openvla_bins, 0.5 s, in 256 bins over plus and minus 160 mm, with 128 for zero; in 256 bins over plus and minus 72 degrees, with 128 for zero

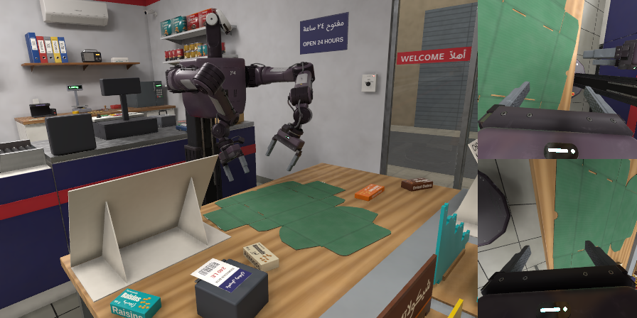R -2 67 1368, 37 92 -14, 56 -34 -76, 110. L 165 6 1301, -42 86 30, -66 -52 55, 110. Base. Camera 493, -5 -97 -25

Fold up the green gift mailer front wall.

128 128 128 128 128 128 255 155 138 92 120 154 102 255 128 128 128
